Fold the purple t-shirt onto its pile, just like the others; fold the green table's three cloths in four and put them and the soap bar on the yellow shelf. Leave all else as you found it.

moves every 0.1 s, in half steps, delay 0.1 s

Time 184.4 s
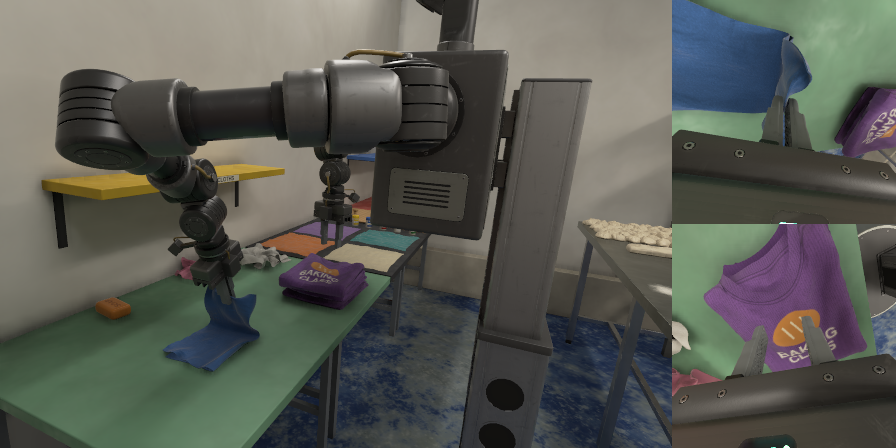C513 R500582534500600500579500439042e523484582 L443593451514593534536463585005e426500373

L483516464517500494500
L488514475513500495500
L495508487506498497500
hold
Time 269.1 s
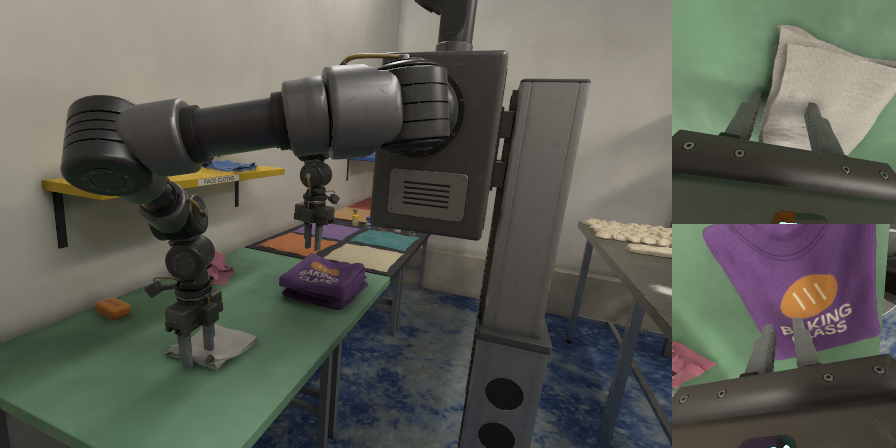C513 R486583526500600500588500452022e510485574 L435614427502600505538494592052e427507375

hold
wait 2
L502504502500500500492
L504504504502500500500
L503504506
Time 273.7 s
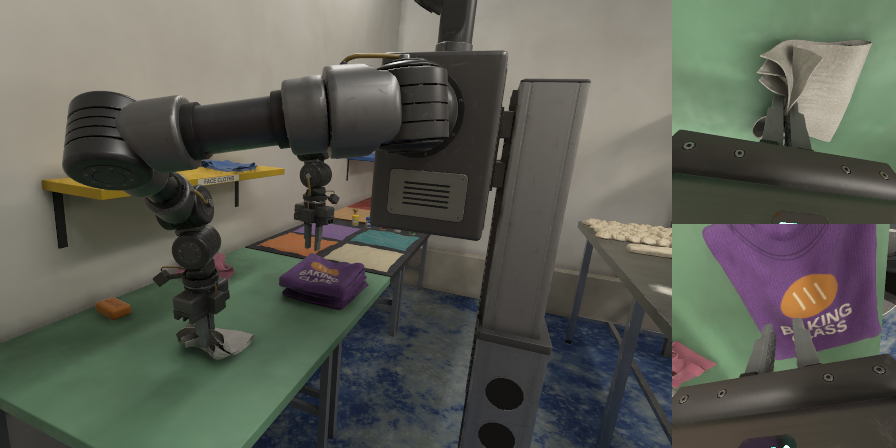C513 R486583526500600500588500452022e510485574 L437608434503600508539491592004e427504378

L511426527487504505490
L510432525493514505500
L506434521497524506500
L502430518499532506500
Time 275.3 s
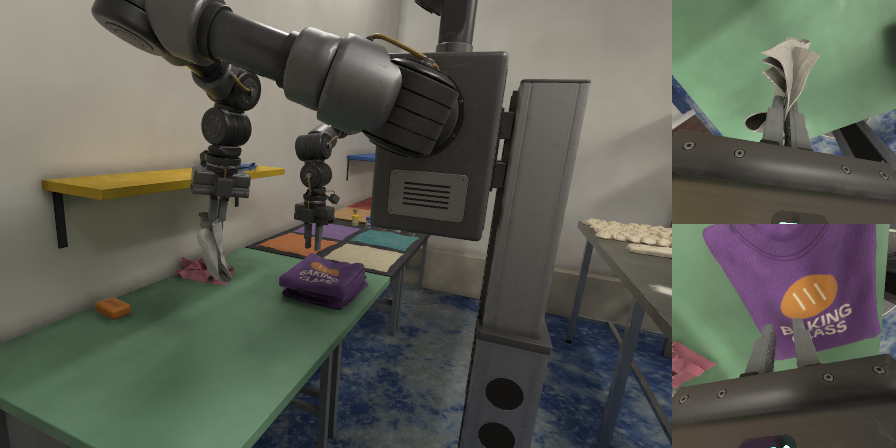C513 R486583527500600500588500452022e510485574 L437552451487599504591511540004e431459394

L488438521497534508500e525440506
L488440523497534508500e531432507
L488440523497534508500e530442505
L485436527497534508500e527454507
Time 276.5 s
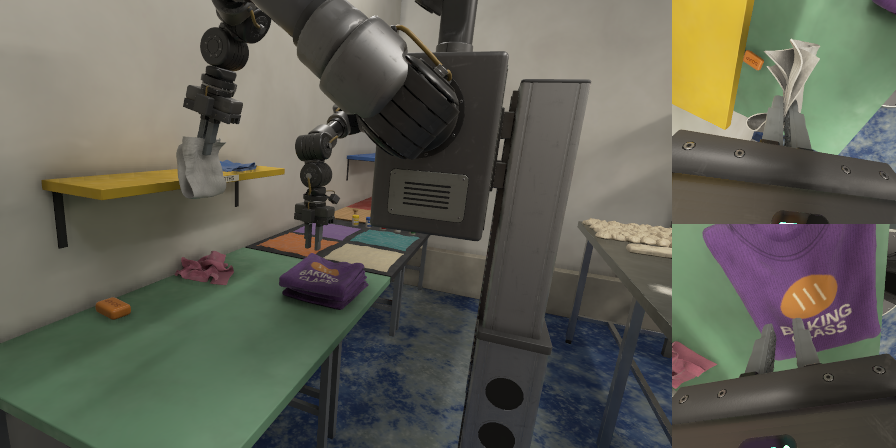C513 R487583527500600500588500452022e510485574 L426513468474596511591528471004e448432401

hold
hold
hold
hold
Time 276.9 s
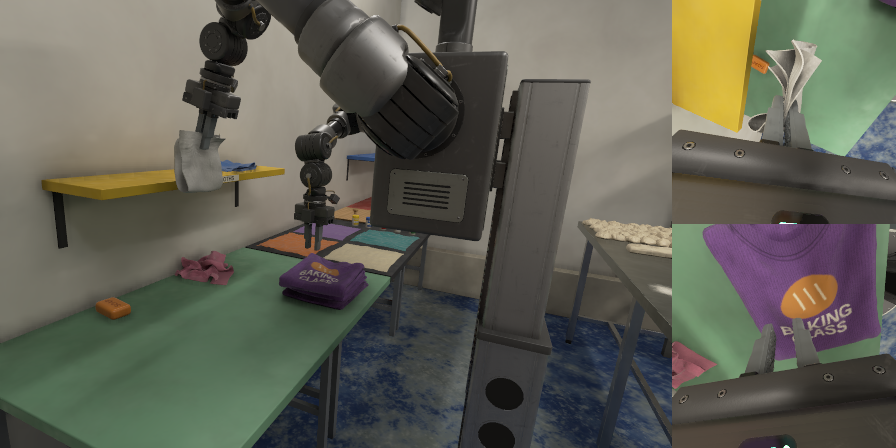C513 R486583527500600500588500452022e510485574 L424511470473596511590529466004e449431402

hold
hold
hold
hold
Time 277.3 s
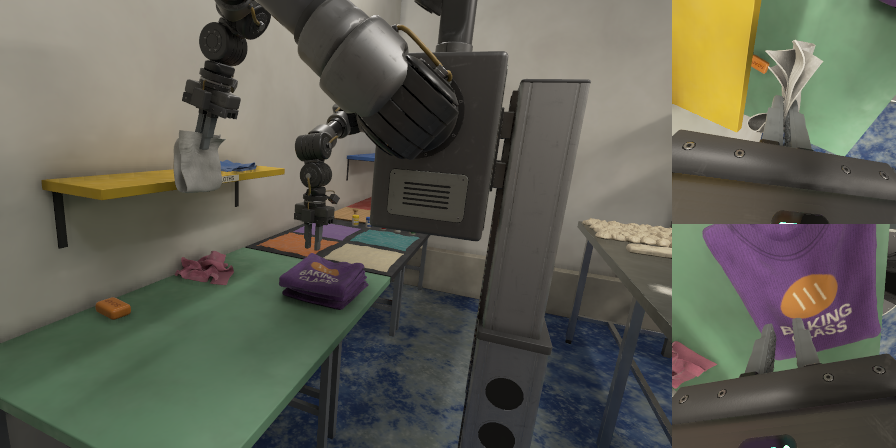C513 R486583526500600500588500452022e510485574 L424511469473596511590529466004e449431402

hold
hold
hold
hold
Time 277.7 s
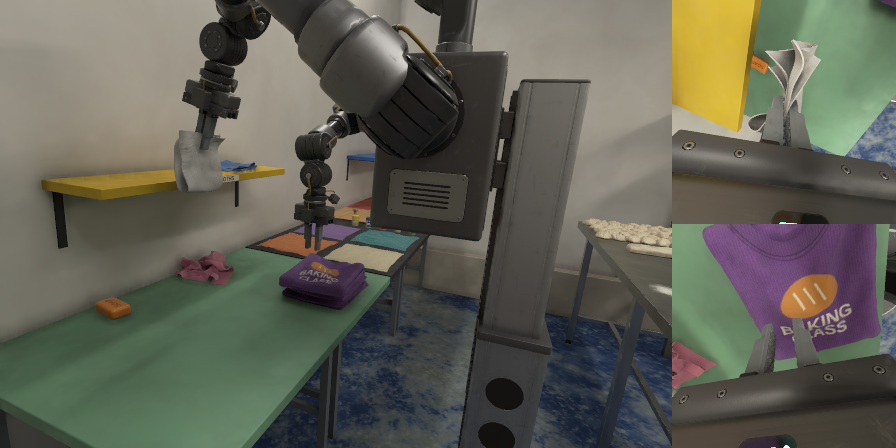C513 R486583526500600500588500452022e510485574 L424511469473596511590529466004e449431402

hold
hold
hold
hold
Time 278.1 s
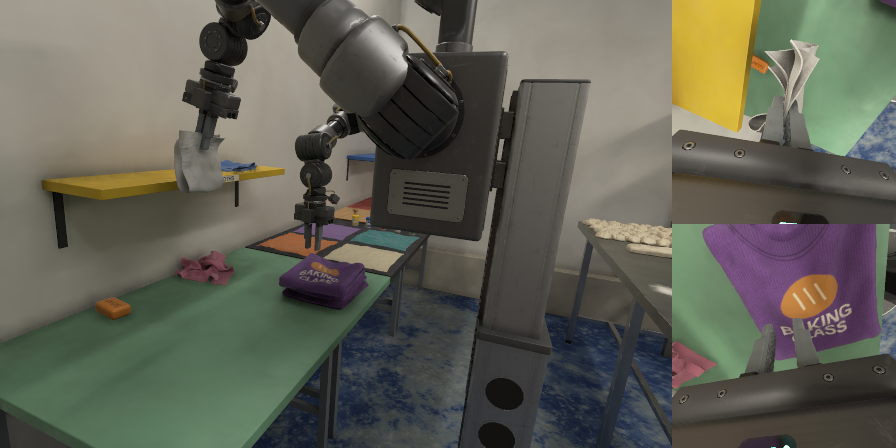C513 R486583527500600500588500452022e510485574 L424511469473596511590529466004e449431402

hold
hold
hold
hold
L487500509500502502500
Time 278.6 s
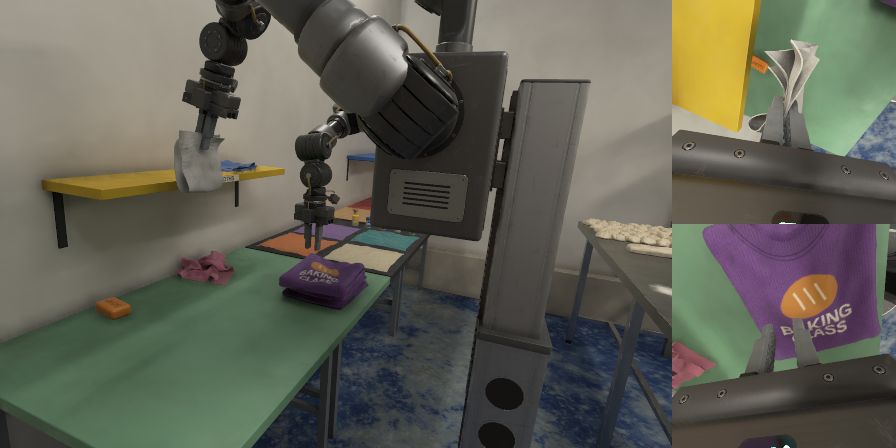C513 R486583527500600500588500452022e510485574 L424511469473596511590529466004e449431402

L472500519500504502500
L457502530500506502500
L447502533500506504500
L443504533500506504500
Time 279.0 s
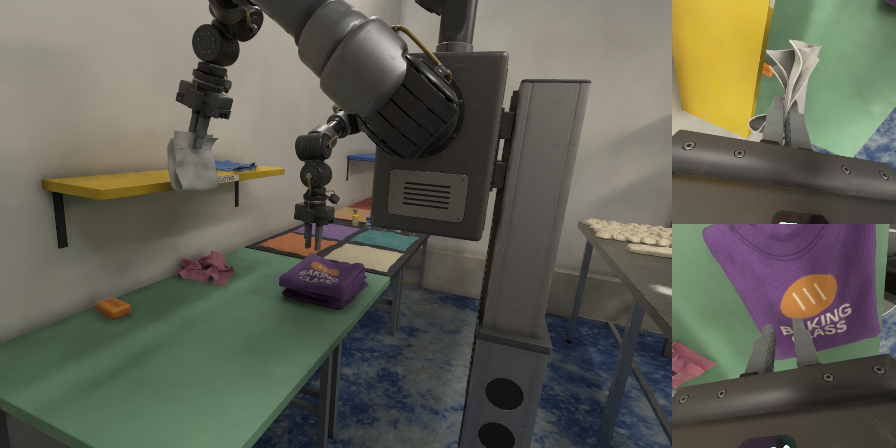C513 R486583526500600500588500452022e510485574 L418511474473595511588530464004e449433405

L443508531501504506500
L443518527503502506500
L445526525503500508500
L446532523503500508500
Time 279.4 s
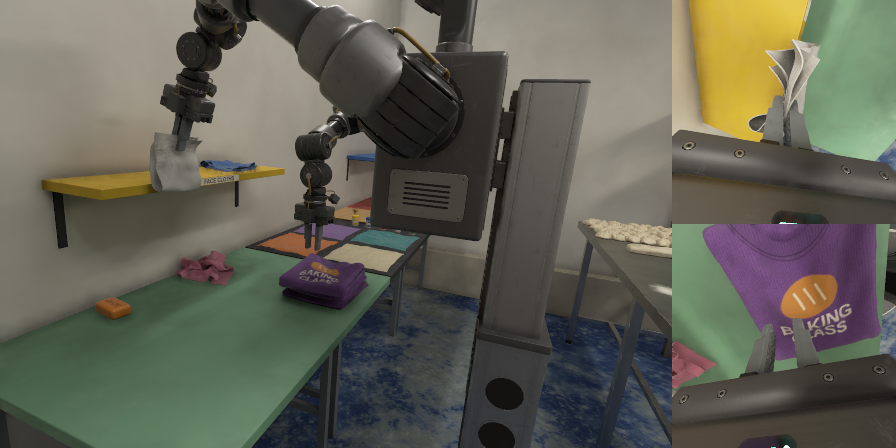C513 R487583527500600500588500452022e510485574 L406514480470594513586533462004e448437412

L445532525503502506500
L443528525503500506500
L445526525503500506500
L445526525503500508500
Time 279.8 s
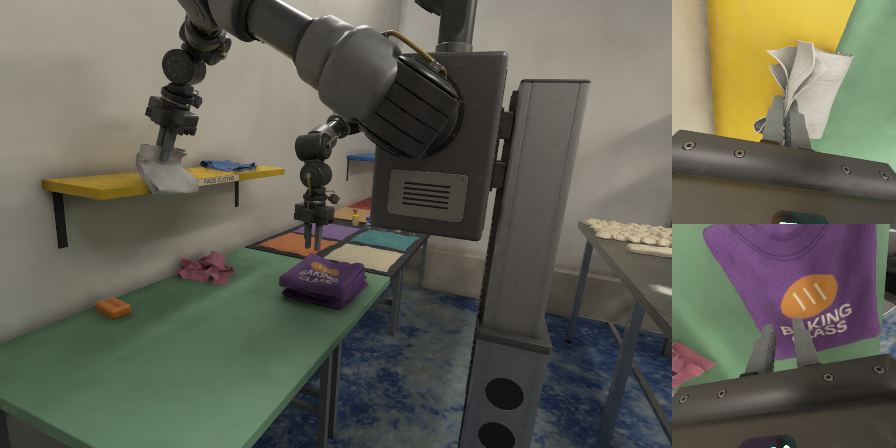C513 R486583527500600500588500452022e510485574 L394520485466593515585537463004e446445419

L443524527
L441522526501500506500
L443520527
L454514520502500504500
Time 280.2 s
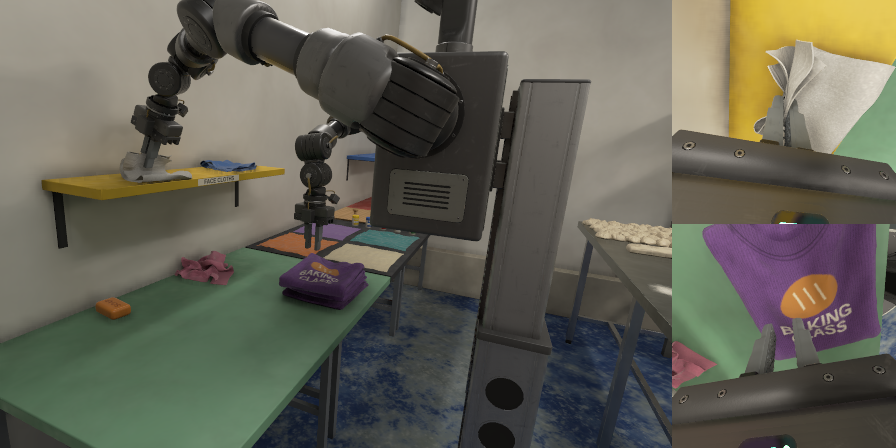C513 R486583526500600500588500452022e510485574 L382525490462591516583541463004e446454428

L466508515
L481502506
L494500503
hold
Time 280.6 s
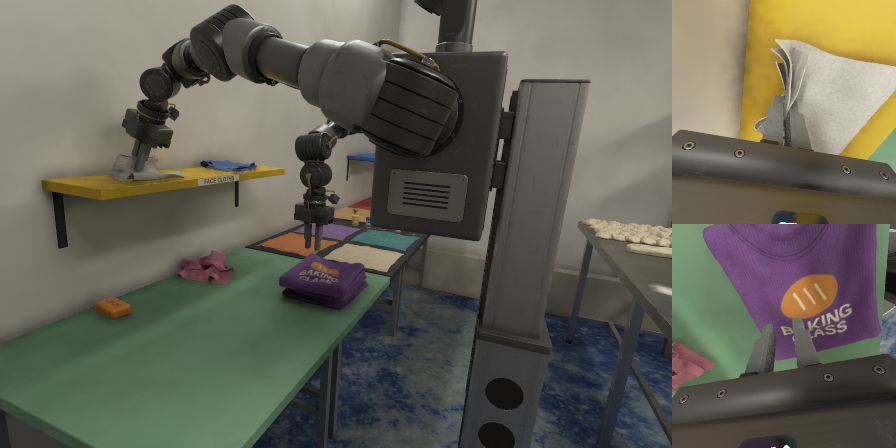C513 R486583527500600500588500452022e510485574 L376527493461591516583542463004e449463436

hold
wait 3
L500500500500500500532
hold
hold
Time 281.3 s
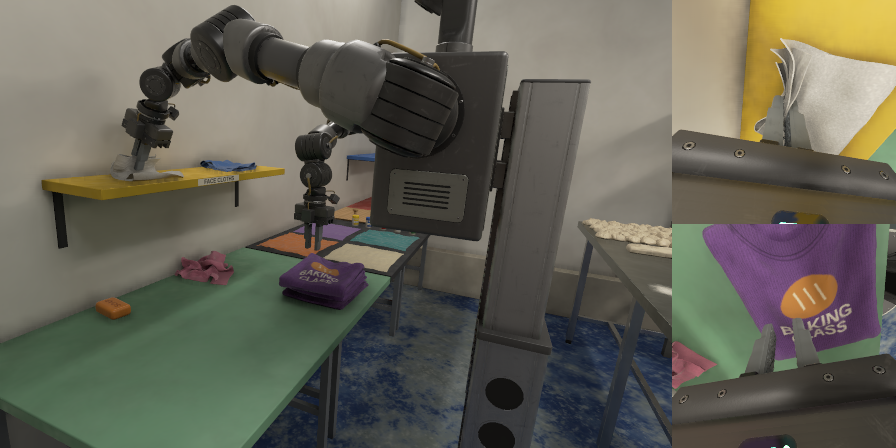C513 R486583526500600500588500452022e510485574 L376527493461591516583542463007e449463436

hold
hold
hold
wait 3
L502482498502500502500
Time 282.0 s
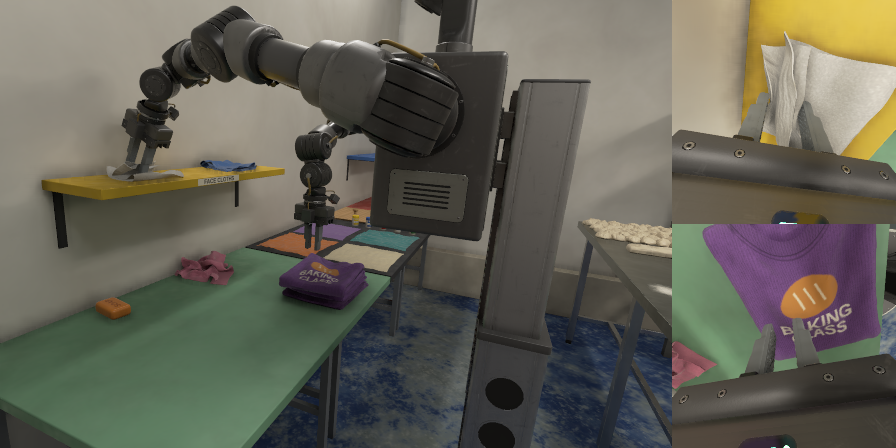C513 R486583527500600500588500452022e510485574 L376527493461591516583542463036e449463436

L504464498502500504500
L509446495501500506500
L517442492501500506500e501454472
L527444487502500504500e498446458
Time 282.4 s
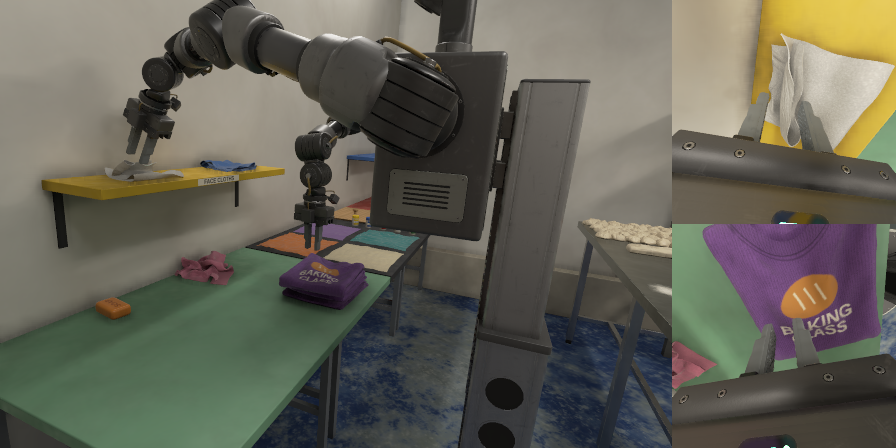C513 R486583527500600500588500452022e510485574 L377519492458589517581545464036e449458434

L540452482502500502500e495444451
L550464479500498496500
L559474476501494492500
L563484474499494492500
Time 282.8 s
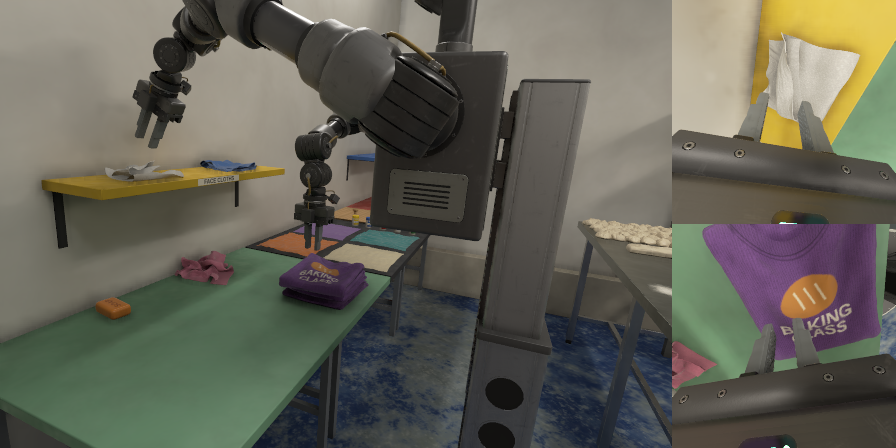C513 R486583526500600500588500452022e510485574 L386510489458589518582546465036e448447425

L561490476499496492500
L550496479499496492500
L538498484
L521500492
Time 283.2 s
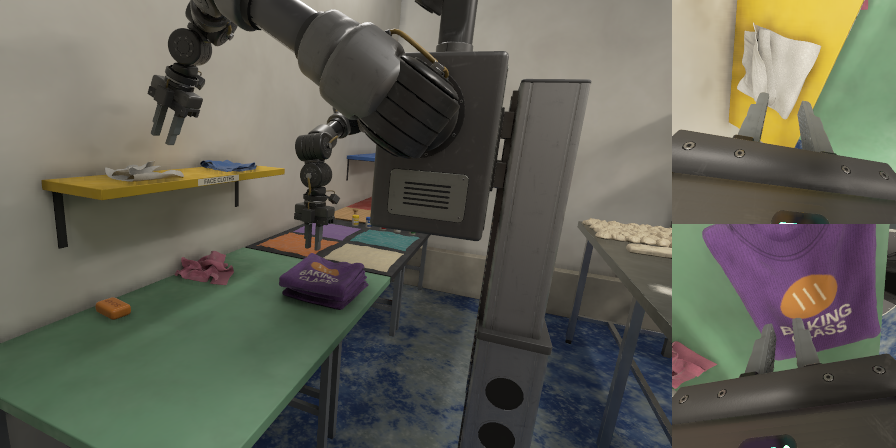C513 R487583526500600500588500452022e510485574 L398508484462591516585542468036e448440417

hold
hold
L500500500
hold
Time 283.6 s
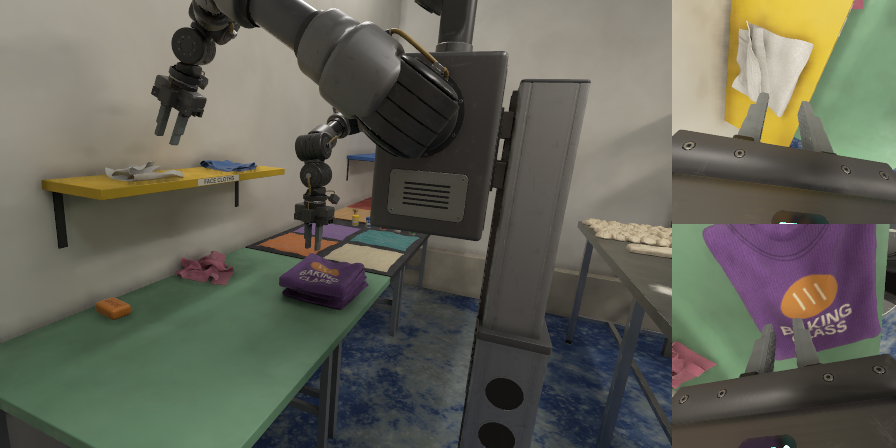C513 R486583527500600500588500452022e510485574 L399508484462591516585541468036e448439415

L498504498500500500464
L494512495
L489522493
L483528490502500502500
L481532490
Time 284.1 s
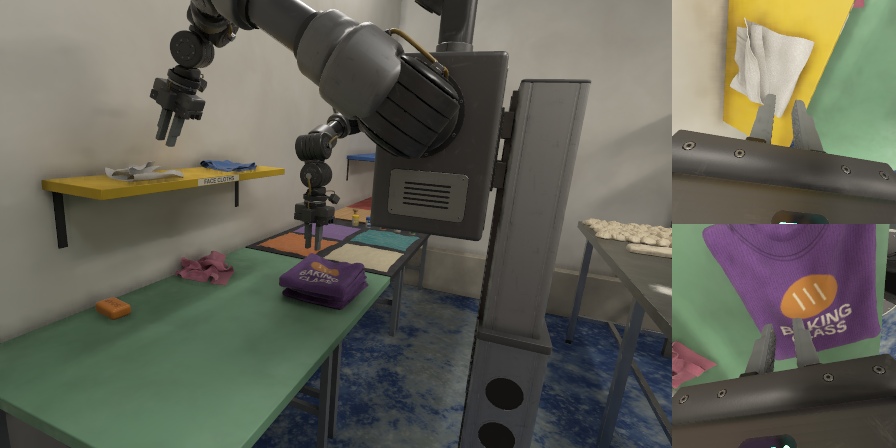C513 R487583527500600500588500452022e510485574 L398510483462591516585541468014e447441415

L483534490502500502500
L483534492
L482534494502500504500
L482534496
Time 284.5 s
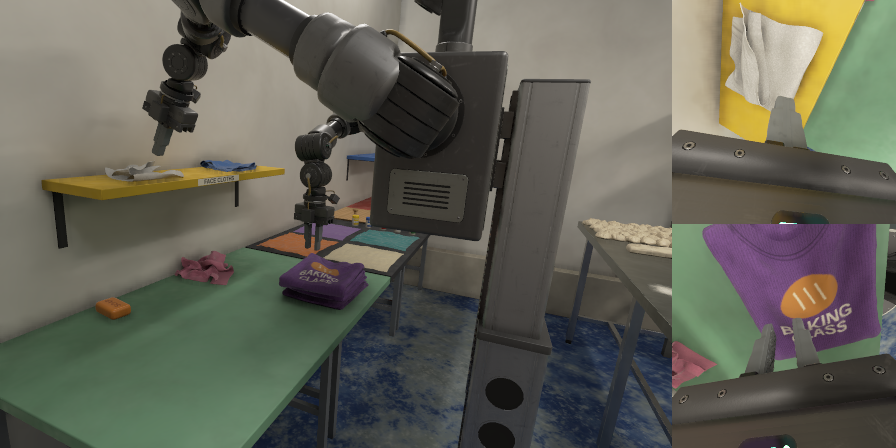C513 R486583526500600500588500452022e510485574 L394518481461590517585543468000e443445413

L484534496
L484534496502500502500
L484534496502500504500
L482532500502500504500
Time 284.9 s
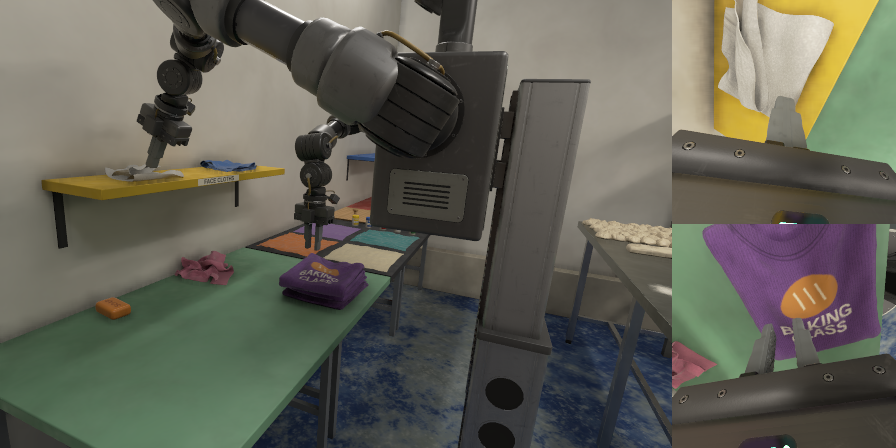C513 R486583527500600500588500452022e510485574 L391525480459589518584545469000e441449412

L475524506
L469516511502500502500
L467510513
L466504515500500502500
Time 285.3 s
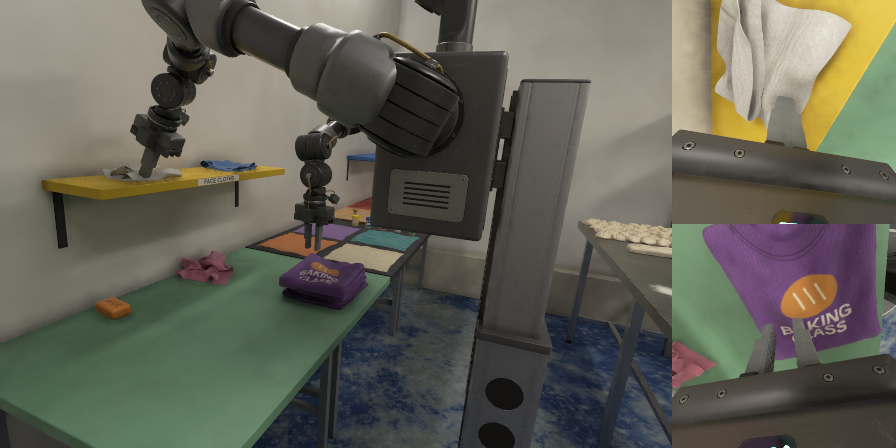C513 R486583526500600500588500452022e510485574 L386530481457588518583547469000e439454414

L464502515502500504500
L462500516501500506500
L460498516501500506500
L460496516503500506500
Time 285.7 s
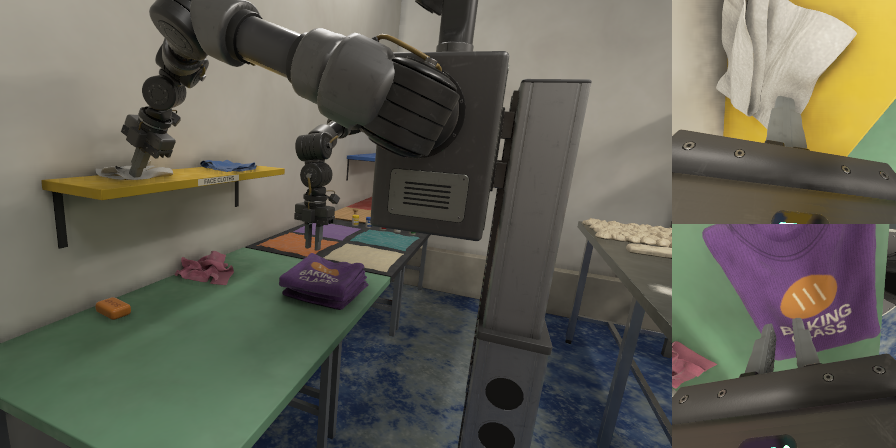C513 R487583526500600500588500452022e510485574 L378530484455587519582549469000e440457419

L462494516503500506500
L469490513503500506500
L475490512503500506500
L485492507
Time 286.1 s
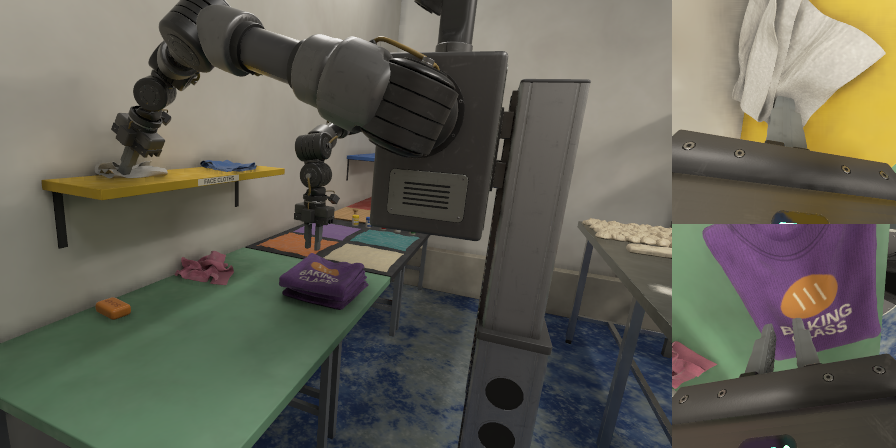C513 R486583527500600500588500452022e510485574 L371529488451585521580553470000e441461424

hold
L498498500500500502500
hold
hold
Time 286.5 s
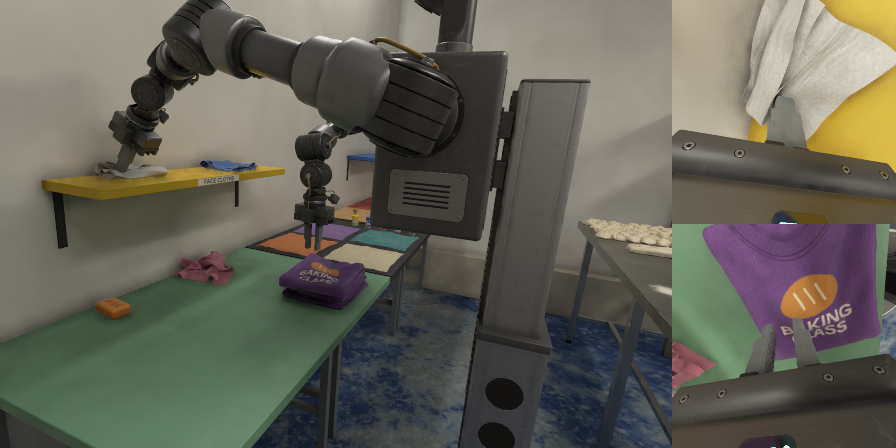C513 R486583527500600500588500452022e510485574 L369528488450584521579554471000e441462425

hold
L502508498500500498500
L504516496498500496500
L504520496
L502518498
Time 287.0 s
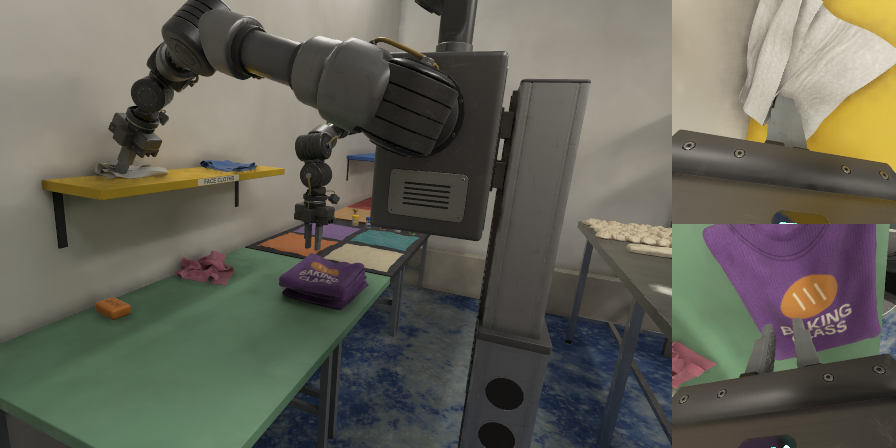C513 R486583527500600500588500452022e510485574 L369530488451584521579554471000e441463425

hold
hold
hold
L506510497499500494500
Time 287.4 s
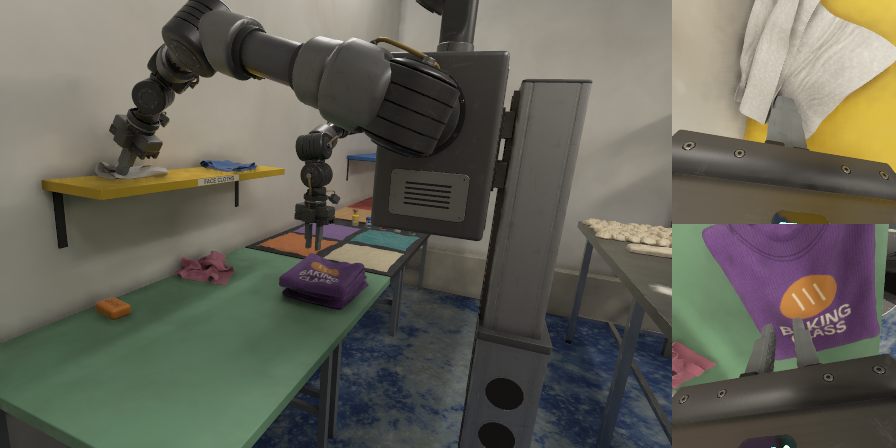C513 R487583526500600500588500452022e510485574 L369530488450584521579554471000e441463425

L515506493497500490500
L525506490495500487500
L533506487493500487500
L540506486493500487500
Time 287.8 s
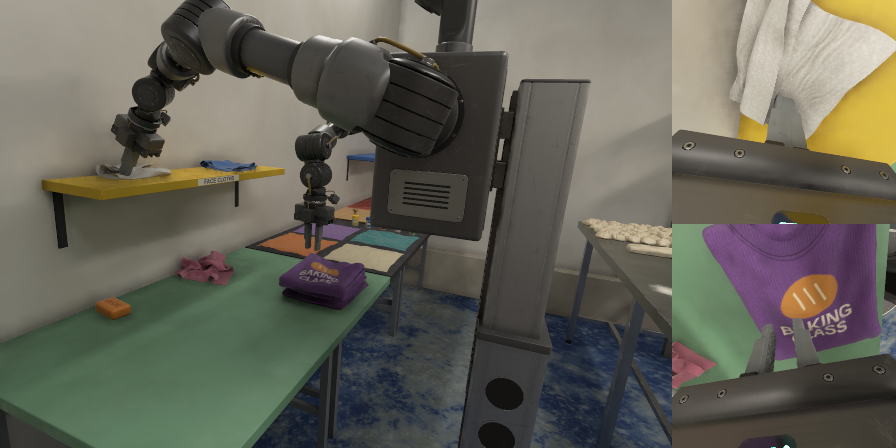C513 R486583527500600500588500452022e510485574 L372530487455587519582549470000e441462424

L544506484493500485500
L542506486494500483500
L540506486494500483500
L533506489495500487500
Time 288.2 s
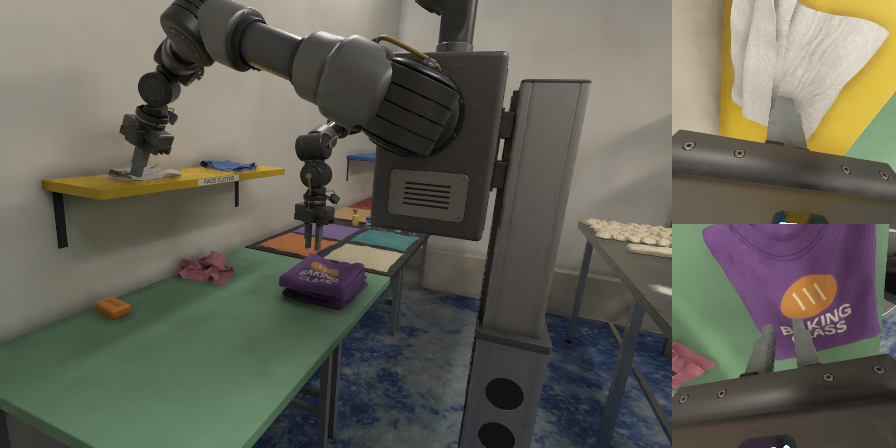C513 R487583526500600500588500452022e510485574 L381530484463592516586540468000e441459423

L525506490497500492500
L515506493497500494500
hold
hold
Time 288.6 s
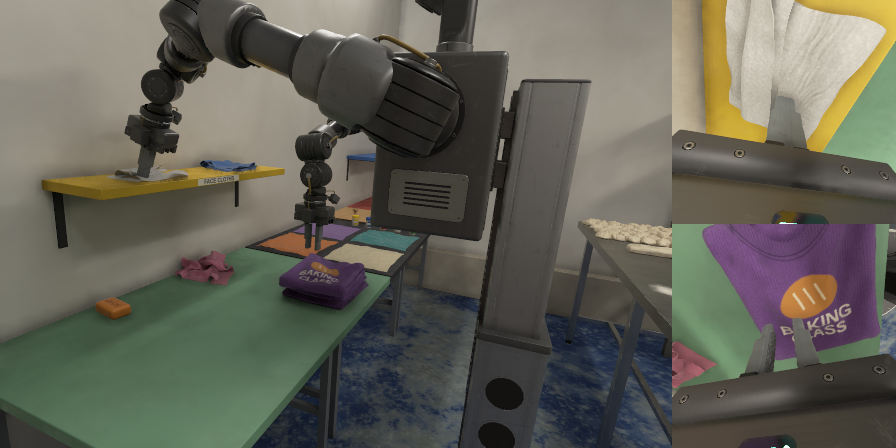C513 R487583526500600500588500452022e510485574 L385531482468594514588535467000e442457422

hold
L492504501498500496518
L483502506497500494500
L485500507
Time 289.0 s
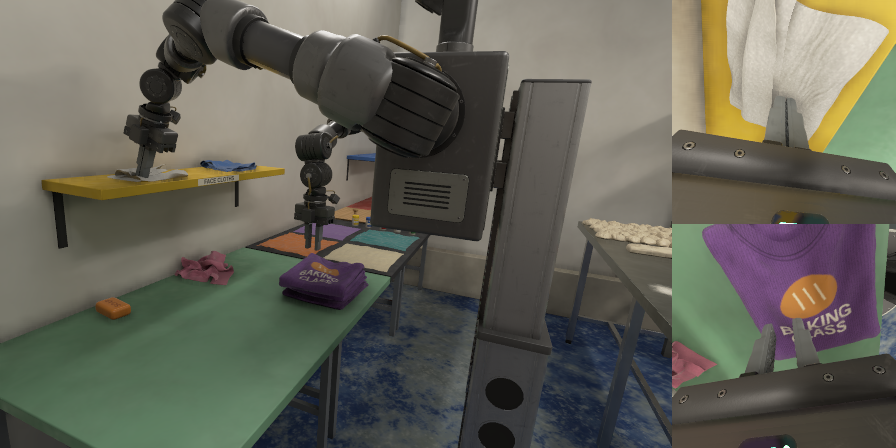C513 R487583526500600500588500452022e510485574 L384530483469594513588533467008e442458423

hold
L500506502500500498500
hold
hold
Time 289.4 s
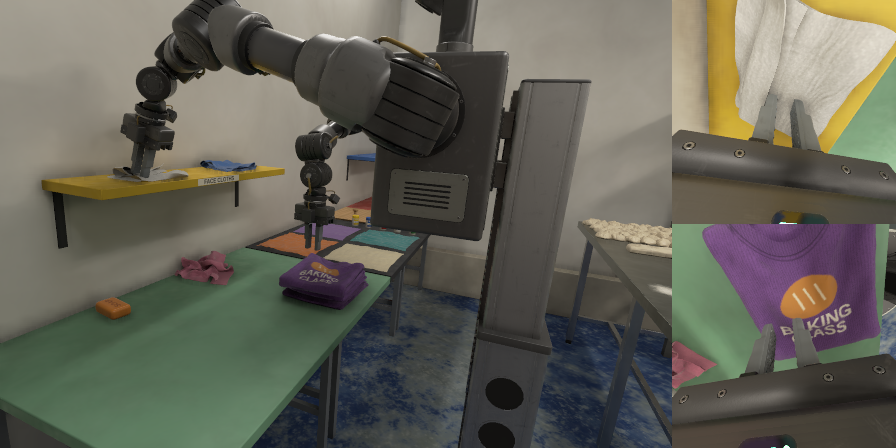C513 R487583526500600500588500452022e510485574 L383530483471595512589531467018e444460428

hold
hold
L488506503498500498518
L481502506498500496500
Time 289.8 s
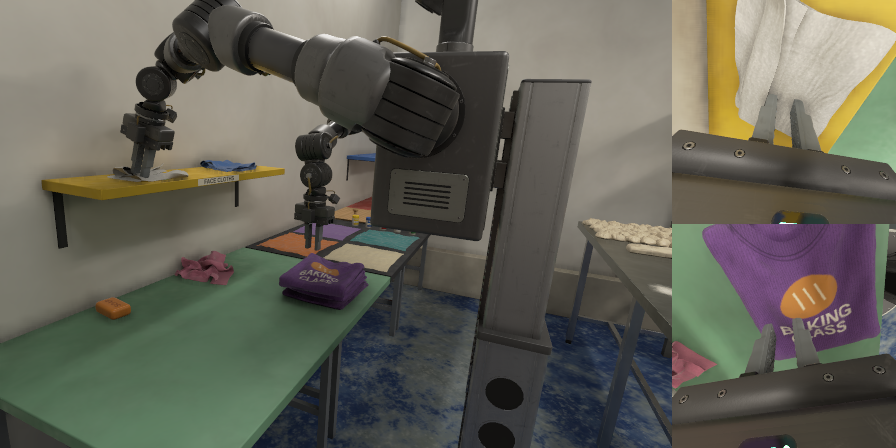C513 R487583526500600500588500452022e510485574 L383530483471595512589531467018e444460428

L483500508
hold
hold
hold
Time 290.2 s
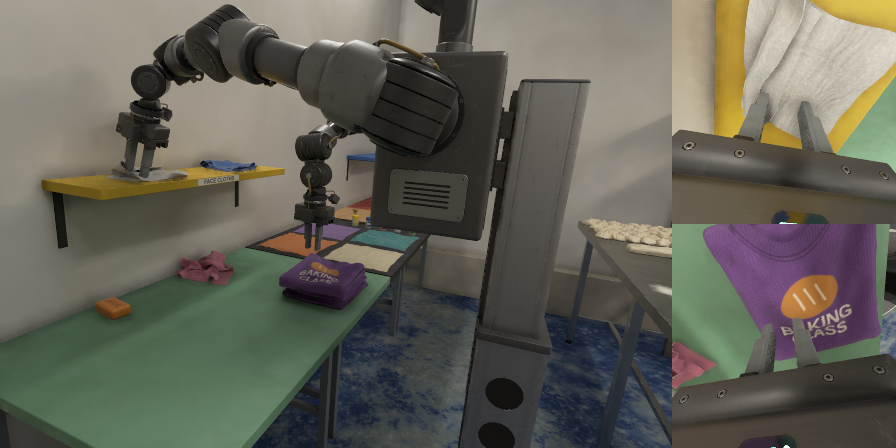C513 R487583527500600500588500452022e510485574 L380529484473596511590529466036e447464434

hold
hold
L490506503500500500519
L481502506
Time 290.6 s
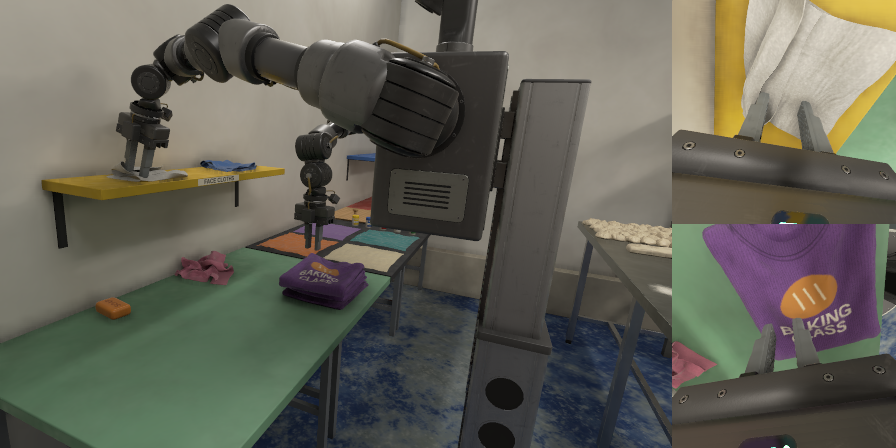C513 R487583527500600500588500452022e510485574 L380529484473596511590529467036e447464434

L485500507
L493504505
hold
hold
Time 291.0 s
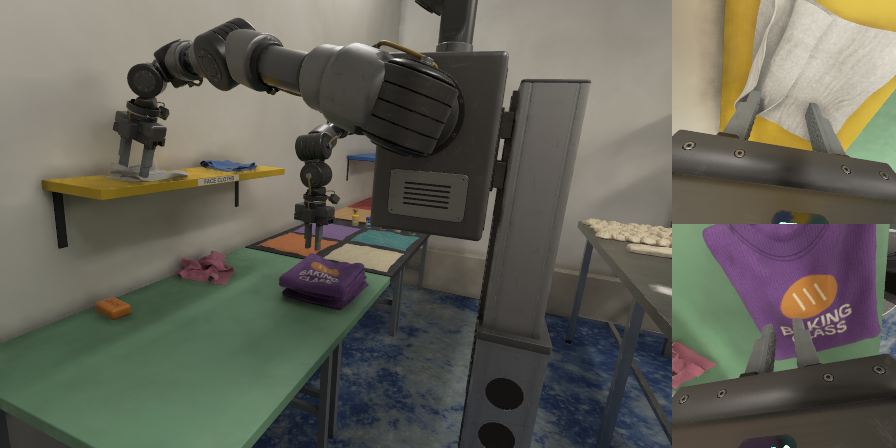C513 R487583527500600500588500452022e510485574 L378529485473596511590529466054e449467438

hold
hold
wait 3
L487502505502500502518
L479500506502500504500
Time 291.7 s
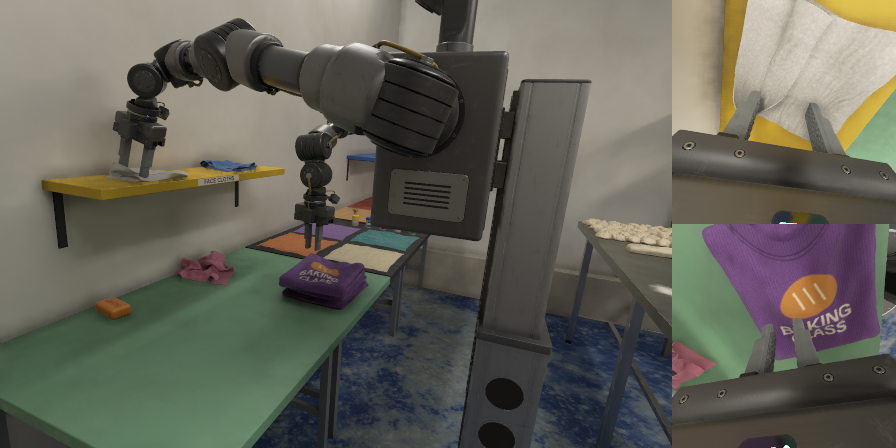C513 R487583526500600500588500452022e510485574 L378529485473596511590529466054e449467438

L483500506
hold
hold
hold
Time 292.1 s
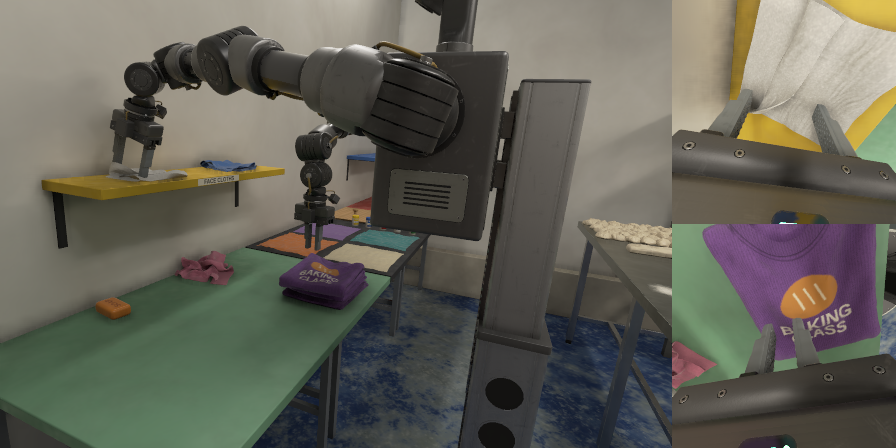C513 R487583527500600500588500452022e510485574 L376528486472595512589530467072e449469440

hold
L496504498503500506490
L499498494505500511490
L490494495506500519486
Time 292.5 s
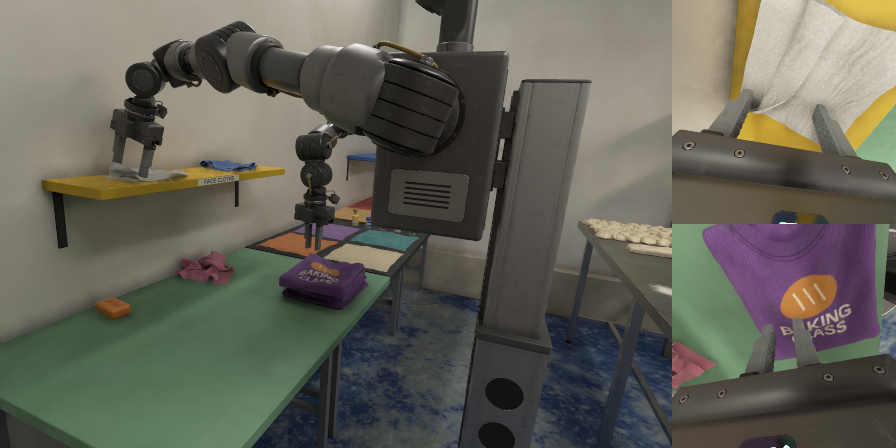C513 R487583527500600500588500452022e510485574 L376528486470594513589533467070e449468439

L478488500510500523500
L476488504508500519500
L481492506505500513500
L491496507
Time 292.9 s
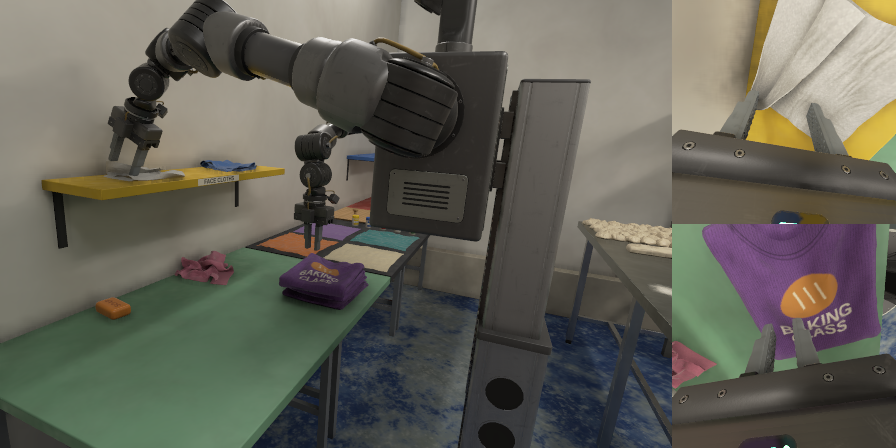C513 R486583526500600500588500452022e510485574 L372526485458589517583546469058e443462428

hold
L500500500
hold
L500500498502500500500
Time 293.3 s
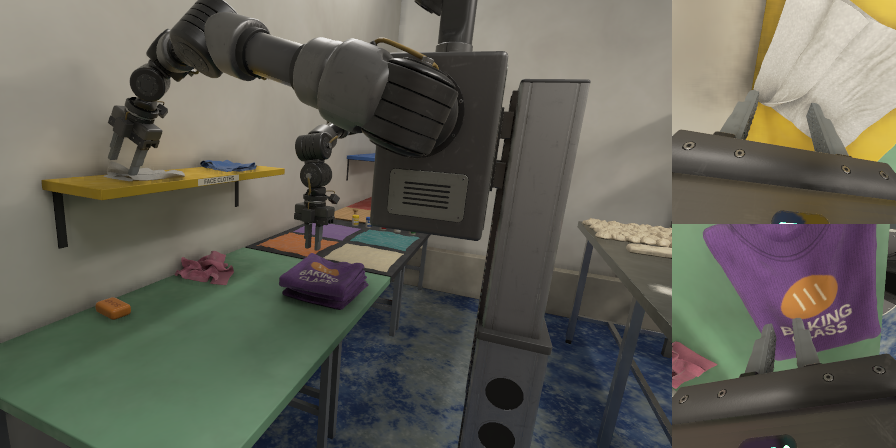C513 R486583527500600500588500452022e510485574 L371526486456588517583547469058e443462428

hold
hold
hold
hold
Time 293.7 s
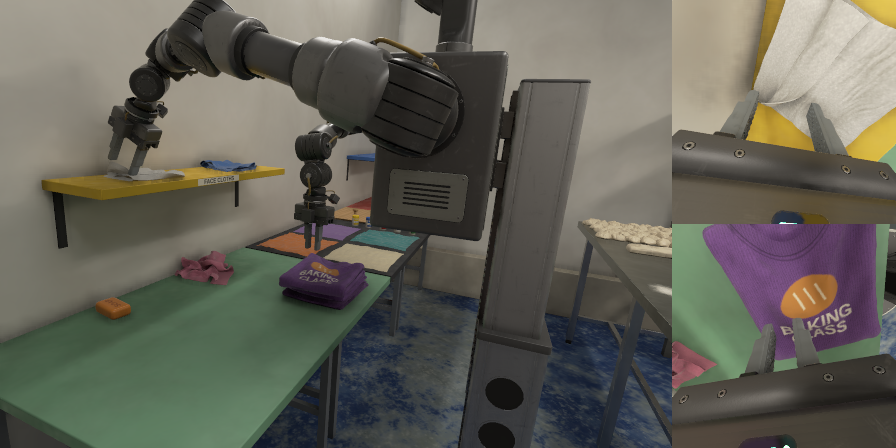C513 R486583527500600500588500452022e510485574 L371526486456588518583547469058e443462427

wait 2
L496504500501500506476
L492506503505500513500
L485502507508500517500
L481496510508500517500
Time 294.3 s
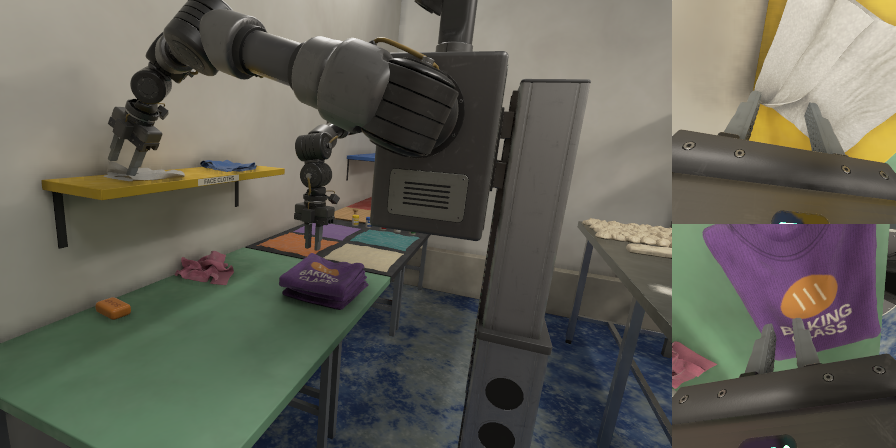C513 R486583527500600500588500452022e510485574 L370526486453586519581551470046e441462424

L481494508507500513500
L487494507503502508500
L492496503
hold
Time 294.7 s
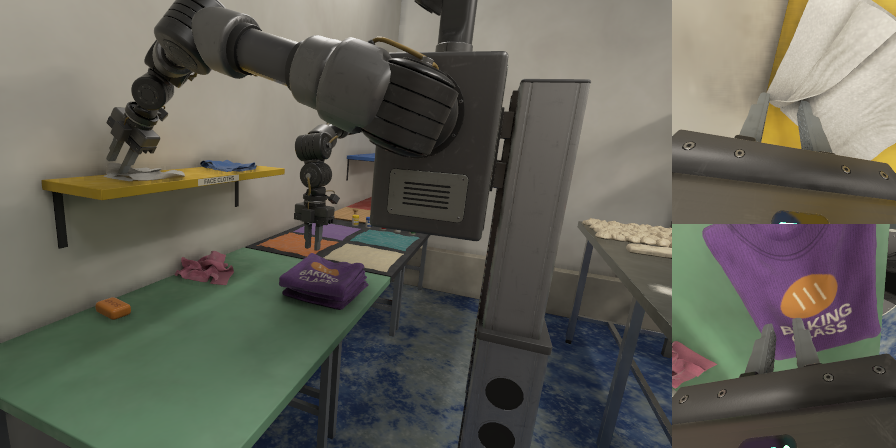C513 R486583526500600500588500452022e510485574 L367526488445580523575560472034e440462422

hold
hold
L503500506
L509500515
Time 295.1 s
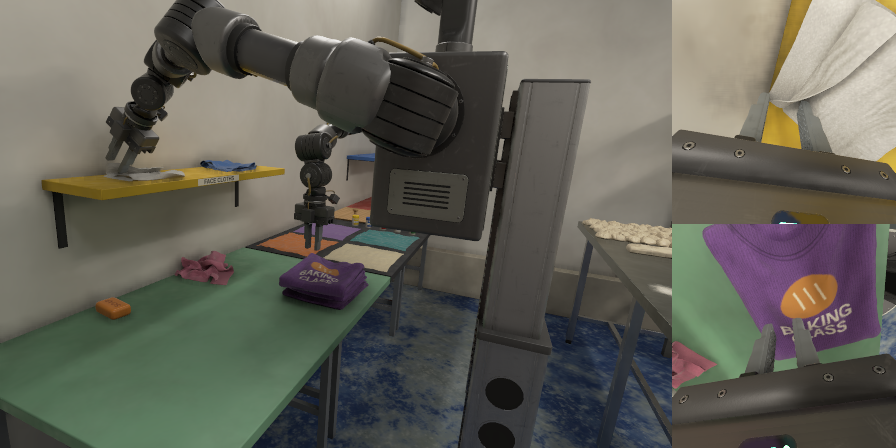C513 R486583526500600500588500452022e510485574 L366525488445580523575560472034e440462422

L514502523
L515502528
L517502530
L519500530
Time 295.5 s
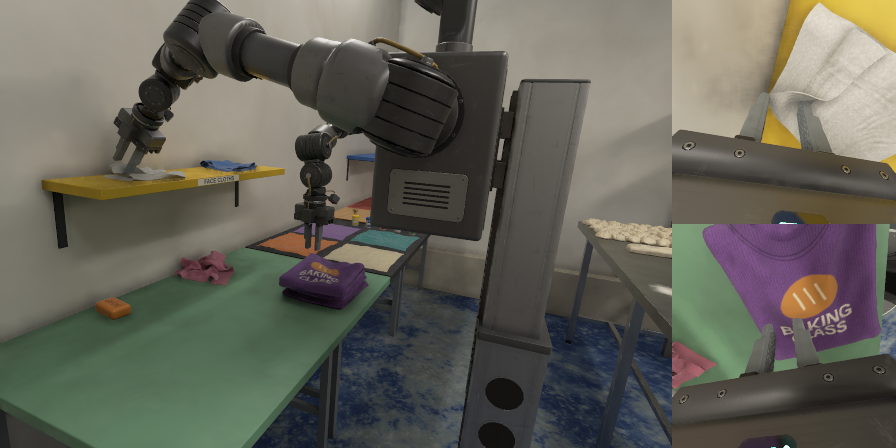C513 R486583527500600500588500452022e510485574 L369526493445580523575560472034e441463426

L520500526
L520500526
L520500526
L522500526
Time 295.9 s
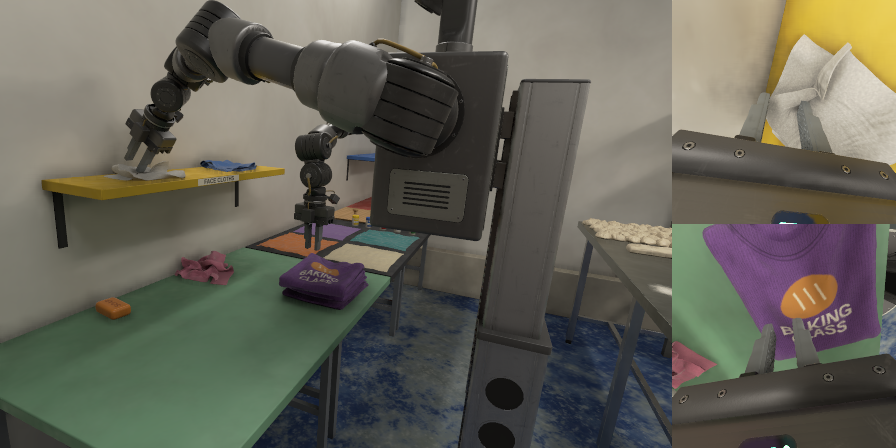C513 R486583526500600500588500452022e510485574 L373526499445580523575560472034e444464431

L522500526
L520498526
L516498520
L513498515
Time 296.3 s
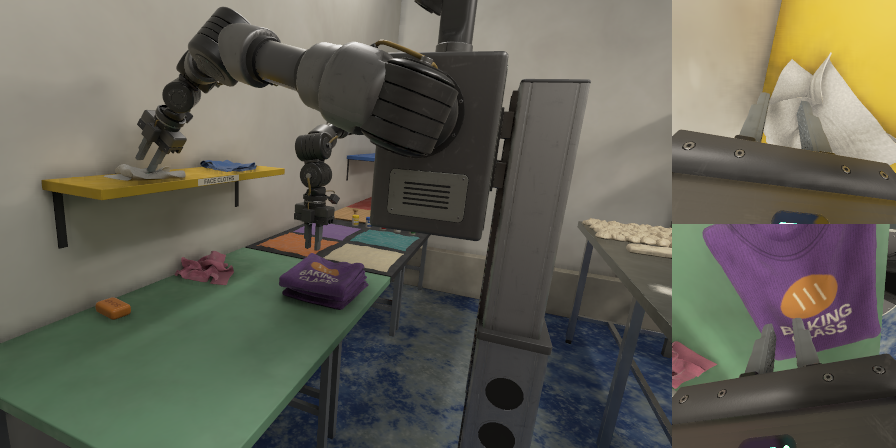C513 R486583527500600500588500452022e510485574 L377526504444580523575560472034e448465436

hold
hold
hold
hold
hold
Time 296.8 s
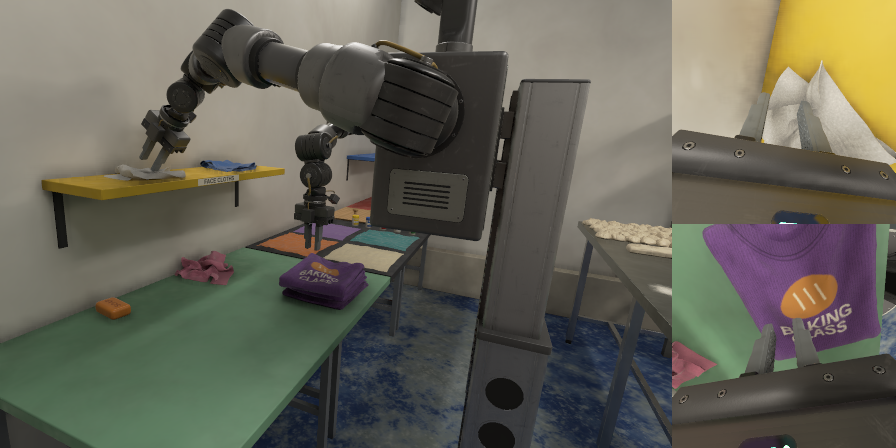C513 R486583526500600500588500452022e510485574 L378526506445580523575560472034e449465438

L497500492
L490500481
L485500470
L484500462
